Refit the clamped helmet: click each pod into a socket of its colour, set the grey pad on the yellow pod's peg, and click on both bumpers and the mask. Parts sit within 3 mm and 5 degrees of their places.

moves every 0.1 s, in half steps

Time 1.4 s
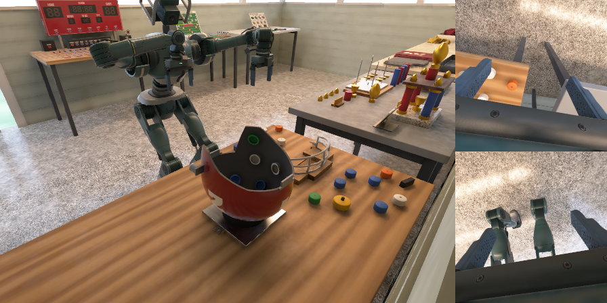C530 R445588551500600501426500433110e383544510 L541588566500600500575500567110e538544641

hold
R494492488
R485482472
R474470447
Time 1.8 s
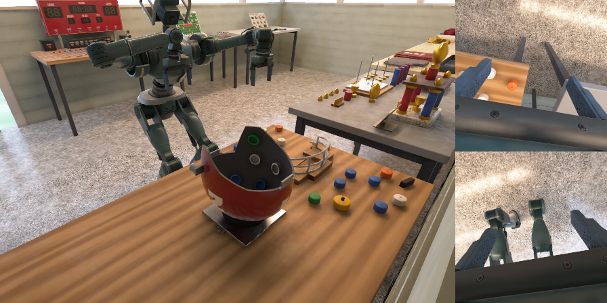C530 R443585547500600501426501433110e380544510 L541588566500600500575500567110e538544641

R459458422
R451456407
R448460400
R446468396499500502500e438510512
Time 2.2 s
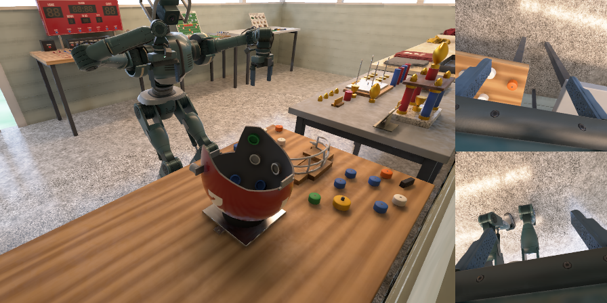C530 R433576526500600501426501433110e364546511 L541588566500600500575500567110e538544641

R443476394e438498518
R443482394e448498517
R442488391499500502500e462506512
R446494393
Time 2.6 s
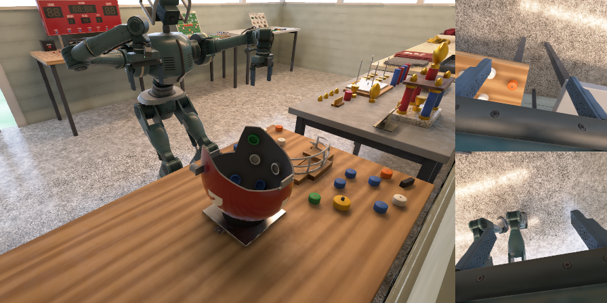C530 R420572502500600502426501432110e353547515 L541588566500600500575500567110e538544641

R446498396
R455500414
R469500436
R482500463
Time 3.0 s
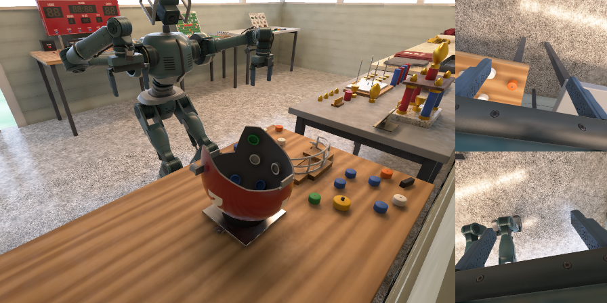C530 R412572487500600501426501432110e350549515 L541588566500600500575500567110e538544641

R493500485499500502500
R500500497
hold
hold
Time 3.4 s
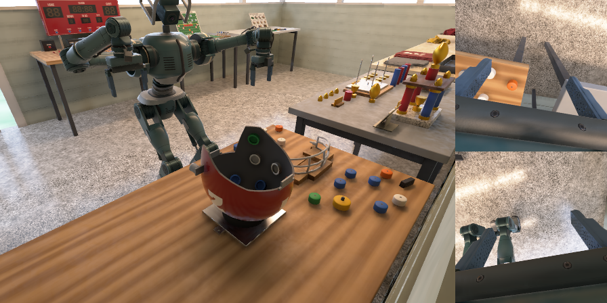C530 R411572485500600501426500432110e350549515 L541588566500600500575500567110e538544641

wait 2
L501500498
L502502494497500498500
L501502488495502497500
L500502483492504494500
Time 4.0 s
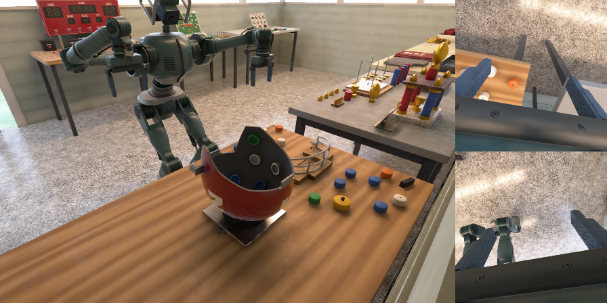C530 R411572485500600501426500432110e350549515 L542588565501600498575500566110e538544641

L502502477490504490500e501510496
L502502472488504489500e502516494
L501500464484506488500e502516494
L500498458480506486500e502516494
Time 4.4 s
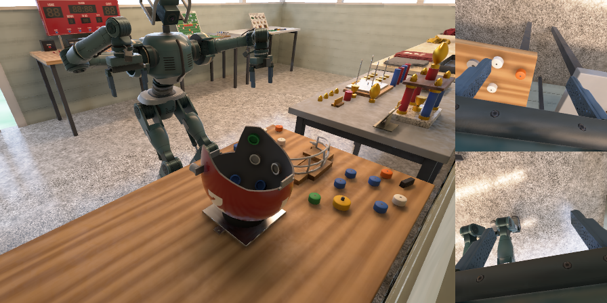C530 R411572485500600501426500432110e350549515 L542589559509599488577501563110e538546639

L499496453477508484500e502518494
L498492447474510484500e502520494
L497484442471510482500e500518493
L492478438467510481500e500518493
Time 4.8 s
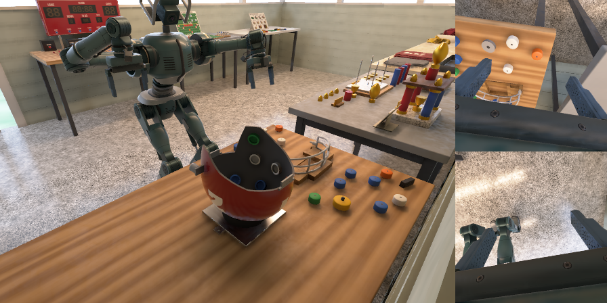C530 R411572485500600501426500432110e350549515 L541586547520593468582502557110e538550638

R500500500 L490468434462512481500e502528494
L487458432461514480500e500526490
Re499494502 L481448433456514479500e502528494
L477434435452516478500e500532490
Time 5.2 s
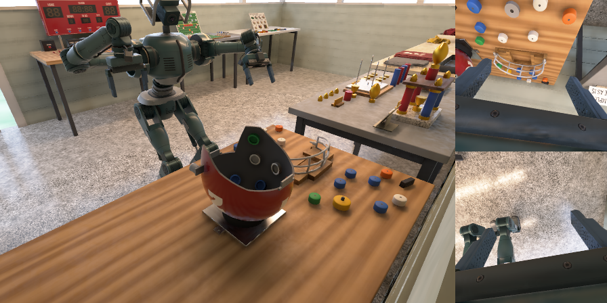C530 R411572485500600501426500432110e350549515 L538577532528575440588505547110e539556636

L475422441450516477500e501534496
L475408446446516476500e501534496
Re500502500 L478394455442516474500e500530500
Re500504500 L486382468440514470500e500528503
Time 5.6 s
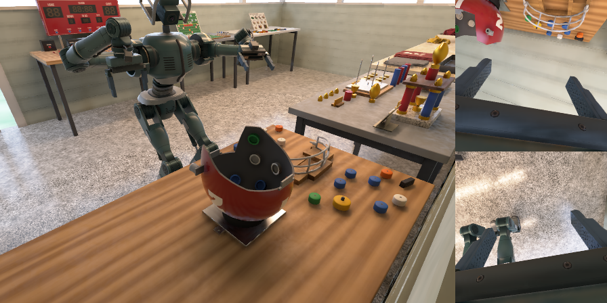C530 R411572485500600501426500432110e350549516 L532557520529539413594505534110e538563635

L494372484440512467500
L501368498442512461500
L504368512443512452500e506510519
L497378525446514448500e509504526
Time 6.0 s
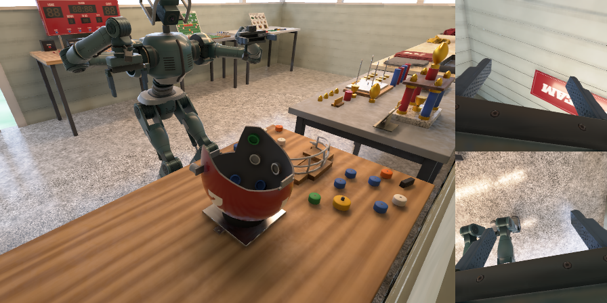C530 R411572485500600501426500432110e350549515 L531528519523489403596490525110e539567637

L484394533454516443500e507506522
L472414539461516438500e507508525
L460436543468516434500e508506527
L450464540478518428500e505508523
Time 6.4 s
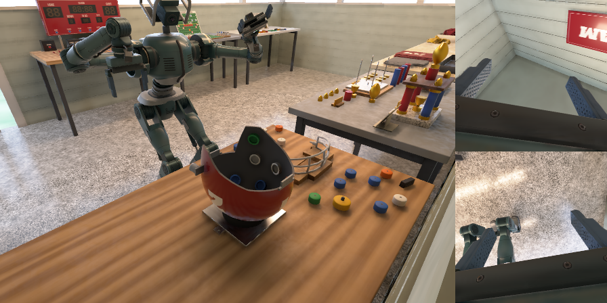C530 R411572485500600501426500432110e351549515 L525509527497456410586453520110e541567642

L443490538486518426500e504508522
L447522534495516423500
L454554524507512421500e504506525
L464578516513510419500e505498518
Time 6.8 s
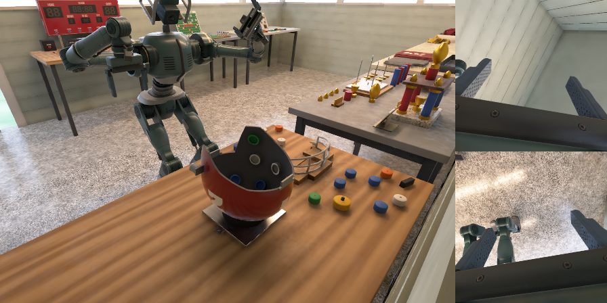C530 R411572485500600501426500432110e350548515 L514513535462464415548414514110e542568648

L475604504520508413500e503490510
L479624488520510402500e500478493
L475620477514516400500e498462479
Re500500500 L471604475507524410500e495452469
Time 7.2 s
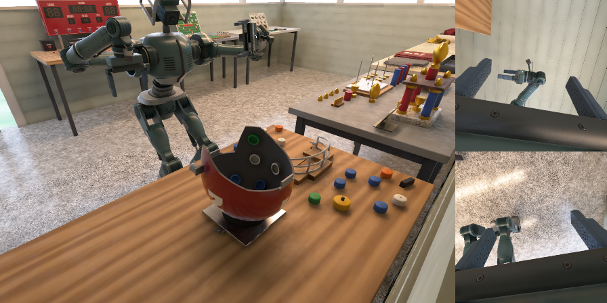C530 R411572485500600501426500432110e350549515 L509539533445510417479402501110e542564647

L477586481503530419500e491448464
L485576490500532424500e489448470
L495570497497536427500e487446474
L505564503500538431500e485450472
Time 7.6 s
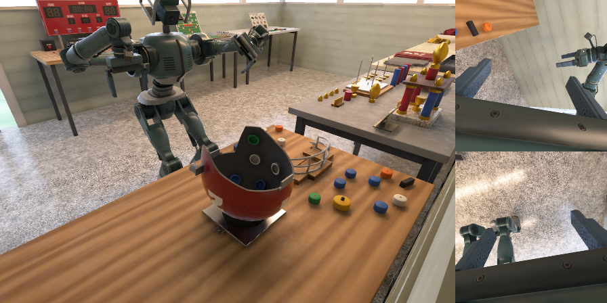C530 R411572485500600501426500432110e350549515 L506557531442545432430430514110e540552640

L513556509500540434500e483448476
L521550515499542438500e481444482
L531540519502542442500e480448483
L537530524504542446500e479452485
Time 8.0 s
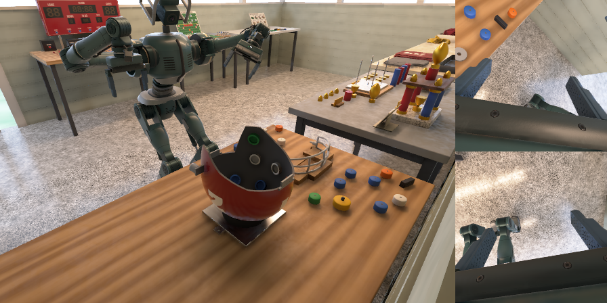C530 R411572485500600501426500432110e350549515 L510568534451571450414468540110e536541636

L541522529504542449500e478452487
L544514531505542455500e477452491
L547504533507540459500e477456491
L546496535508538461500e476458493
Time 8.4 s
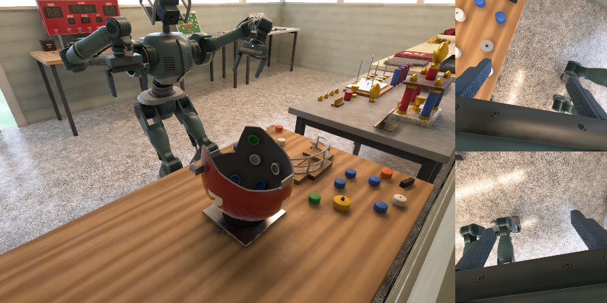C530 R411572485500600501426500432110e350549515 L520571541465587467424494565110e531531634

L548490536510536465500e475460494
L545484537509534470500e476462495
L542480537510532473500e478464497
L541476536510530475500e478468497
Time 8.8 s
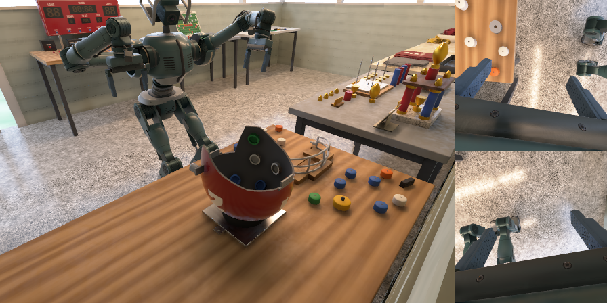C530 R411572485500600501426500432110e350549515 L531567549479596481445505583110e526523633

L537472534511528478500e478470497
L533470533510524483500e478472499
L529470532509522484500e480474501
L527472531510520485500e483478500
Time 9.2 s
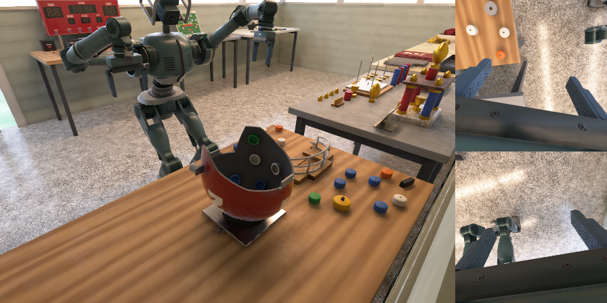C530 R411572485500600501426500432110e350549515 L538561557490599491463505593110e521516633

L522472528508516489500e484480501
L520474524507514490500e484482501
L515478520506512492500e487486501
L512480518505510493500e490488500
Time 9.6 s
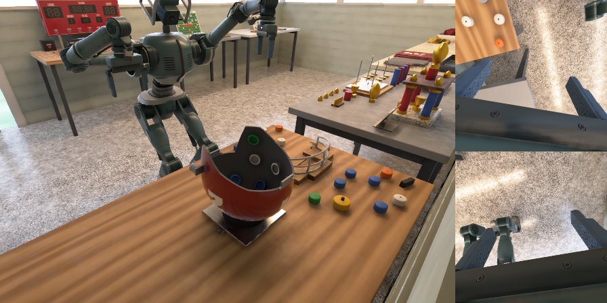C530 R411572485500600501426500432110e350549515 L543555562497600497474502597110e518512633

L511484515506508495500e491492499
L507488510505506496500e494494498
L503494507502504497500e496496499
L502498504e497498500
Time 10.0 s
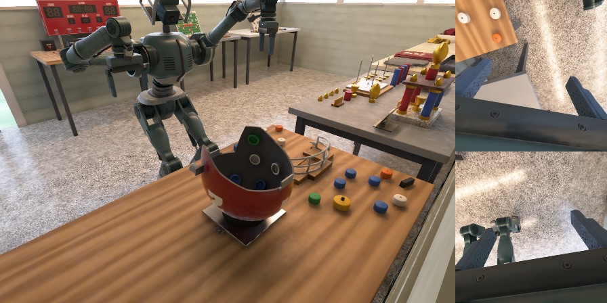C530 R411572485500600501426500432110e350549515 L544552565500600500479500598110e516511633

hold
hold
hold
R500496500 L500496500
R500482500e500480500 L500482500e500482500
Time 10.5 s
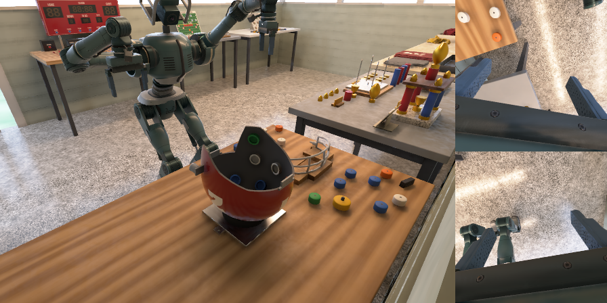C530 R411572485500600501426500432110e350549515 L544552565500600500479500598110e516511633

R500466500e499462502 L500466500e500464500
R500454500e500456500 L500454500e501458498
R500452500e503458500 L500450500e500460497
R500456500e503458500 L500454500e500460497
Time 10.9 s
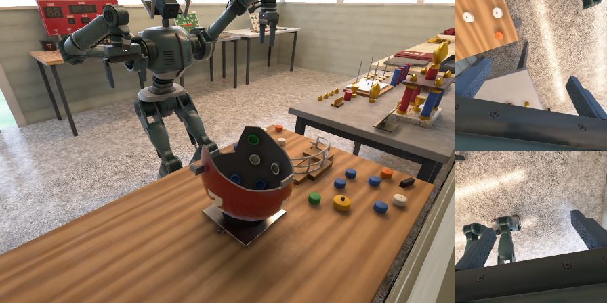C530 R411563485500600501426500432110e351540515 L544542565500600500479500598110e516503633

R500462500e500462500 L500464500e500460500
R500474500e497466500 L500476500e502462504
hold
hold
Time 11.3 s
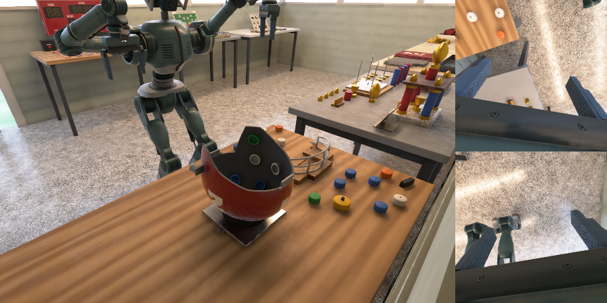C530 R411557485500600501426500432110e350533516 L544537565500600500479500598110e516495633

hold
hold
hold
B501500500
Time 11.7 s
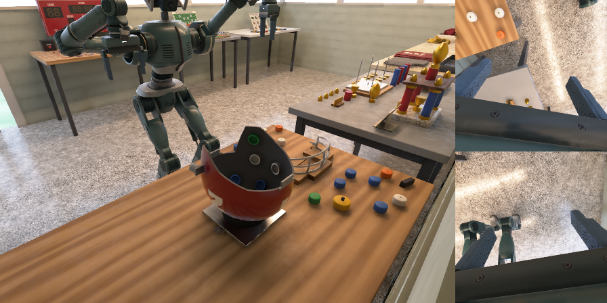C530 R411557485500600501426500432110e350533515 L544537565500600500479500598110e516496633

B506499498
B514498496
B523497493
B532495491
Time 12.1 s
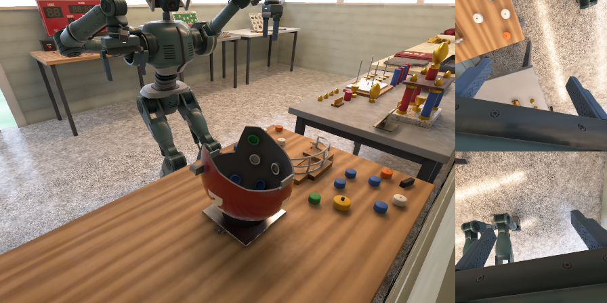C530 R413557479500600501425500434110e352533512 L547537557500600500480500598110e519496628

B540494488
B546493487
B551492485
B556491484
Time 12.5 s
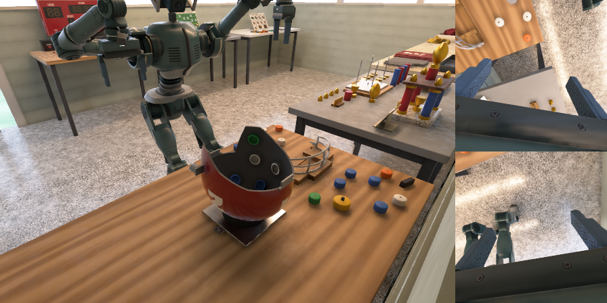C530 R418557461500600501422500437110e358533497 L556537533500600500485500599110e530496607

B561491482
B564490481
B567489480
B568489480
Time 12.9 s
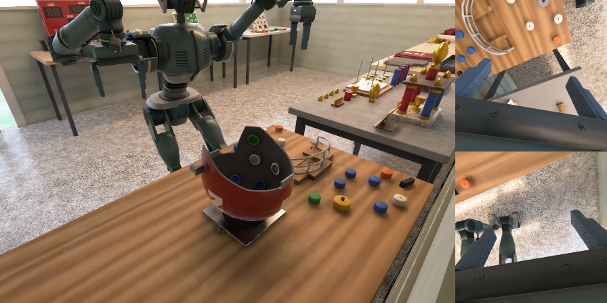C530 R424557436500600501419500442110e366533477 L565537500500600500491500600110e544496576

B567490480
B566490480
B565490481
B563490482
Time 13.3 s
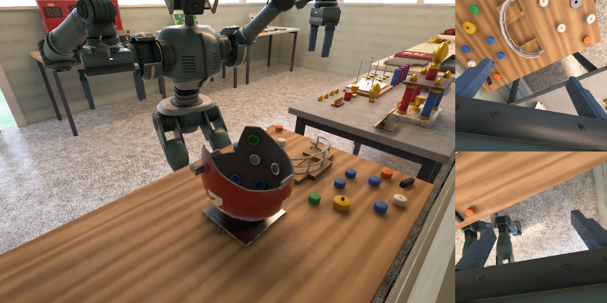C530 R428557411500600501415500447110e373533455 L573537466500600500496500600110e556496543

B559491483
B554491484
B547493486
B540494488
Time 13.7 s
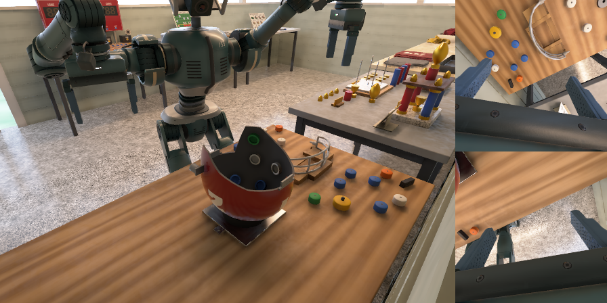C530 R430557391500600501413501451110e377533436 L578537439500600500501500600110e565496515

B533495490
B526496492
B518497495
B509499498
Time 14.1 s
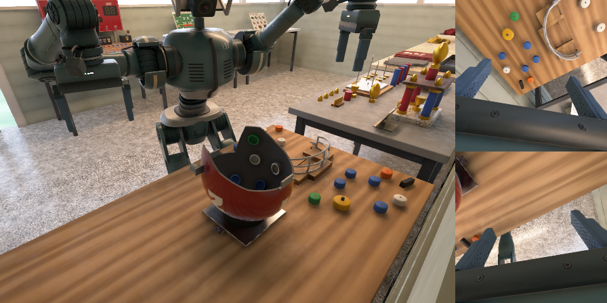C530 R431557382500600501412501452110e379533427 L579537427500600500503500600110e568496501

hold
hold
hold
hold
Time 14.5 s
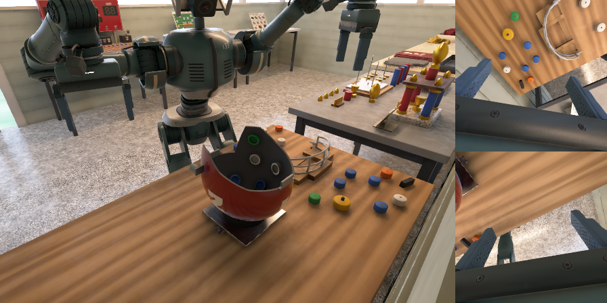C530 R431557382500600501412500452110e379533427 L579537428500600500503500600110e569496501

hold
hold
E502501
E519509
E546523
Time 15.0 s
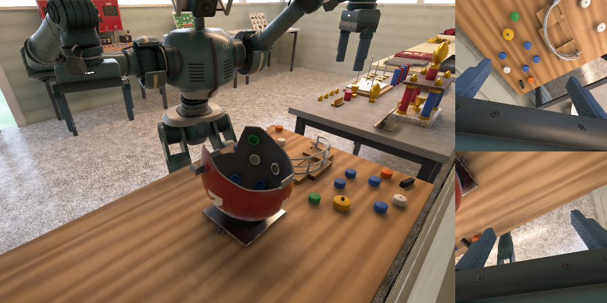C530 R431557382500600501412500452110e379533427 L579537428500600500503500600110e569496501

E572537
E582542
E570536
hold
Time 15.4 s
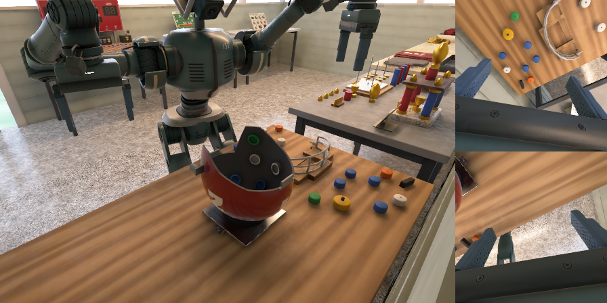C530 R431557382500600501412500452110e379533427 L579537428500600500503500600110e569496501

hold
hold
hold
hold
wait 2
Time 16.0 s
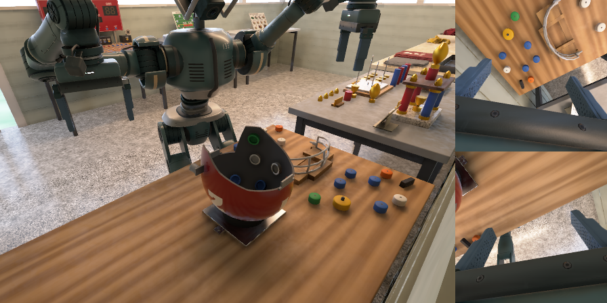C530 R431557382500600501412500452110e379533427 L579537428500600500503500600110e569496501

R497510486500508500500 L509518503501498504460
R494524469500516500500 L520540505500494508460e538528506
R492538448500526500500 L534566508500490514460e561548515
R488548432500536500500 L544582512500488520460e564556517
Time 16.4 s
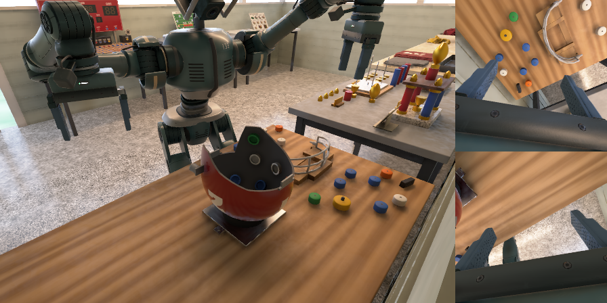C530 R430562376500600501407501463110e381534426 L583545429494600500499500600089e576501502

R486556425499540501500 L548594516500486523465e564566520
R486554431499538501500 L548596516499486521500
R489540445497530500500 L550598518499484521500
R492526462497520500500 L548600519498484520500
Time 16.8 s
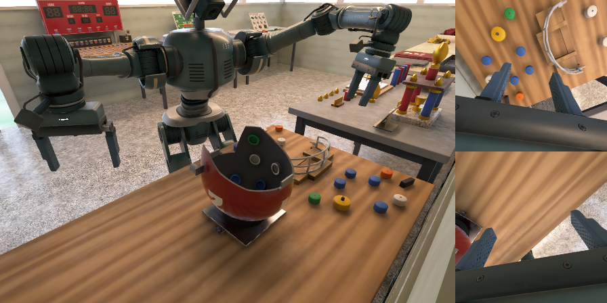C530 R427573361500600501401500490110e386536421 L594566432478597498488499599053e589515506

R495514482 L547600520498484520500
L547600520495484520500
L546598519493482519500
L544598520495482517500e521556512
